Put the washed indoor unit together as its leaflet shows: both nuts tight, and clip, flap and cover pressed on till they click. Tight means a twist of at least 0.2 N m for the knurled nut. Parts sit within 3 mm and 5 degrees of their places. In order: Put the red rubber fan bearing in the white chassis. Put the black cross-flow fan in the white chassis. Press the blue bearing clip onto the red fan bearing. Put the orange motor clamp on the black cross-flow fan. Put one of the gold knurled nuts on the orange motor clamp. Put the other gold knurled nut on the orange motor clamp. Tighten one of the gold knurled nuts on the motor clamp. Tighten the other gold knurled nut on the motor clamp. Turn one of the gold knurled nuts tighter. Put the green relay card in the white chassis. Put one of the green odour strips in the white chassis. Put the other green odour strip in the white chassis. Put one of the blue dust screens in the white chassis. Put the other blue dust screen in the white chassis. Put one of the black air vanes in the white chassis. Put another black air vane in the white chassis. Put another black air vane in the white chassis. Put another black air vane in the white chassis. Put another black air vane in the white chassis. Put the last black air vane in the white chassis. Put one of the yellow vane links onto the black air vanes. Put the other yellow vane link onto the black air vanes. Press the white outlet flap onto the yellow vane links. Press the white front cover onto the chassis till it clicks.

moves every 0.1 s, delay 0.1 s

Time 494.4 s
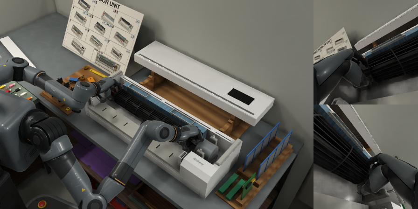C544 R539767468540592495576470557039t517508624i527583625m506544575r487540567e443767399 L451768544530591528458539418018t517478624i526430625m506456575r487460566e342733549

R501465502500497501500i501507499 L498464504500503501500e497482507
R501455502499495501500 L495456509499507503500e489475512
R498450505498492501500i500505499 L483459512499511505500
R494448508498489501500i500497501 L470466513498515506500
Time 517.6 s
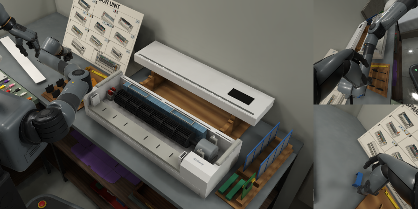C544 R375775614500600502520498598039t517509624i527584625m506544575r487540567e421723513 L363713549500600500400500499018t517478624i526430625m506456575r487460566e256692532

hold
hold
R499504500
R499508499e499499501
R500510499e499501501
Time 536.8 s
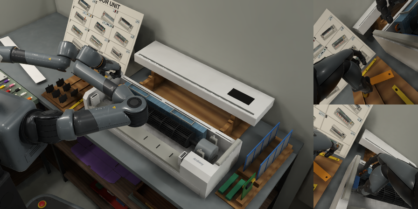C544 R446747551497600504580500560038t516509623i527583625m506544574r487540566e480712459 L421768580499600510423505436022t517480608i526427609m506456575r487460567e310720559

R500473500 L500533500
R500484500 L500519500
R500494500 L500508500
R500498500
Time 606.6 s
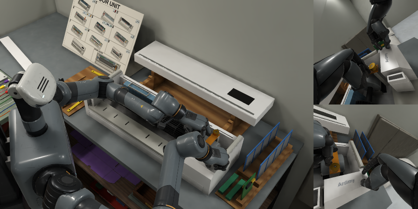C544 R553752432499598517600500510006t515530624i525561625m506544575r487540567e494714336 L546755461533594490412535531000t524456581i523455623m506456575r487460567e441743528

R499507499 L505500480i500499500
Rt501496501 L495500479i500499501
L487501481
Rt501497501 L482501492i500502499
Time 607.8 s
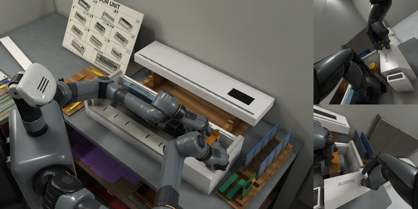C544 R552752432498598517600500510005t515531624i525561625m506544575r487540567e494714336 L546754461533594490412535531000t524456581i523455623m506456575r487460567e441743528

Rt502497501 L507500481i500499501e511501488
R499508499 L505499484i500499501e509500491
L505496491
Rt502498500 L502489499
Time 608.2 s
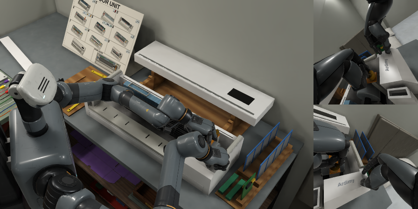C544 R552752431498598517600500510005t516531624i525561625m506544575r487540567e494714336 L550754454533594490412535531000t524456581i524452624m506456575r487460567e446742523

L499483501i500501500
R500507501 L501487501
R500507501 L504494500
hold
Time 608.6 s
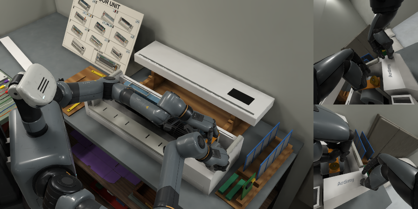C544 R552753431498598517600500510005t517531623i525561625m506544575r487540567e493714335 L550749454534594490412535531000t524456581i524452624m506456575r487460567e448740523

Rt500498501 L503500500
Li500501500
R500507501
hold
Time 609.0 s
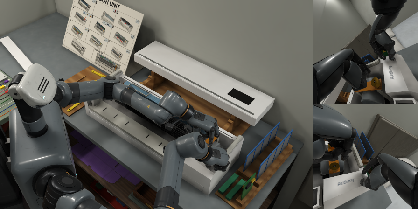C544 R552753431498598517600500510005t517531624i525561625m506544575r487540567e493714335 L551748454533594490412535531000t524456581i524452624m506456575r487460567e449739523

Li500501500
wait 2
L501508501
Rt501499501 L501515501
L500516501
L499513501
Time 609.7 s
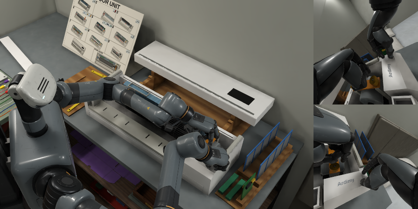C544 R552752431498598517600500510005t517531624i525561625m506544575r487540567e494714336 L551751454533594490412535531000t524456581i523453624m506456575r487460567e448741523

L497509501
L496504501
L492501495
L487501490
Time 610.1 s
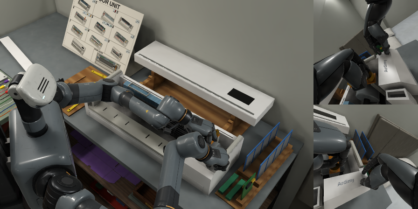C544 R552752431498598517600500510005t517531624i525561625m506544575r487540567e494714336 L549754454534594490412535531000t524456581i524452624m506456575r487460567e446743523

Rt501499500 L483501494i500502499
L483501504i500503499
L489501514i500503499
L497501521i499506498
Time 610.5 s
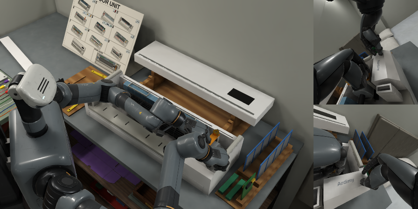C544 R552752431498598518600500510005t517531624i525561625m506544575r487540567e494714336 L542754452534594490412535531000t524456581i524451624m506456575r487460567e443745525

L508501524i500503499
Rt500498500 L517501521i500501500
L521501508i500498501
Rt501498500 L521501496i500497501
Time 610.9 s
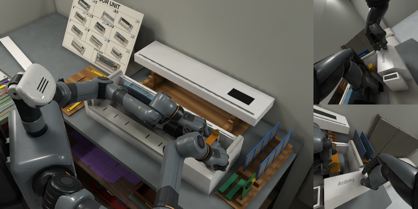C544 R552753431498598517600500510004t516532624i525561625m506544575r487540567e494714336 L543754460534594490412535531000t524456581i523457622m506456575r487460567e440744528

L514501486
R500507500 L506500479i500498501e511499489
Rt502500501 L496501478e506501493
L487501481
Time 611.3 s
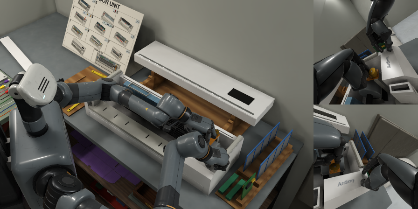C544 R552753431498598517600500510006t516530623i525561625m506544575r487540567e494714336 L549755456533594490411535531000t524456581i524452624m506456575r487460567e445743524

Rt502500501 L482501493
L483500505i500503499
Rt501499500 L489501515
L497501520
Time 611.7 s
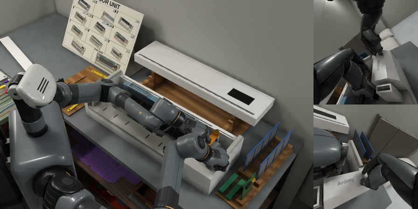C544 R552753431498598518600500510004t518532624i525561625m506544575r487540567e493714335 L542754452534594490412535531000t524456581i524451624m506456575r487460567e443745525

R501507501t500499500 L508502523i500503499
Rt499498501 L517502522
Rt499498501 L521501509i500497501
L522501497
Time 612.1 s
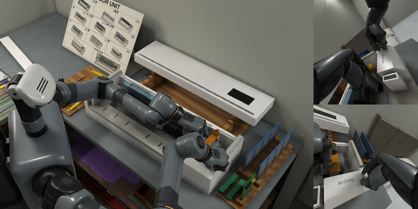C544 R552753431498598517600500510004t517532623i525561625m506544575r487540567e493714335 L543754460534594490412535531000t524457581i523457622m506456575r487460567e440744528

L515501486i500498501
L506501480i500498501
R500507500 L496501479
L488500482i500502499
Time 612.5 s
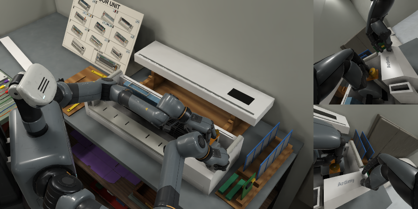C544 R552752431498598517600500510005t516531624i525561625m506544575r487540567e494714336 L549755456533594490411535531000t524456581i524451625m506456575r487460567e445743524

Rt502500500 L483501492
L483501504i500503499
R500507501 L488501515e487499513
L496501521e488495514
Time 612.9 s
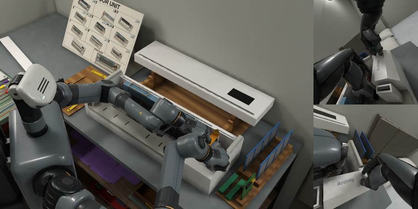C544 R552753431498598518600500510005t518531624i525561625m506544575r487540567e493714335 L542755452534594490412535531000t524456581i524452624m506456575r487460567e443745525

Rt500499501 L508501523i500502499
R501507502t499499501 L518501522
Rt499498501 L522501509
L522501496i500499500
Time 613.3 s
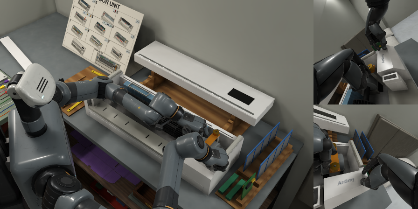C544 R552753431499598517600500510004t517532624i525561625m506544575r487540567e493714335 L543754460534594490412535531000t524457581i523456622m506456575r487460567e440743529

L514501486i500498501
L506501480
R500508500t502499500 L496501478i500498501
R500508499 L487501481
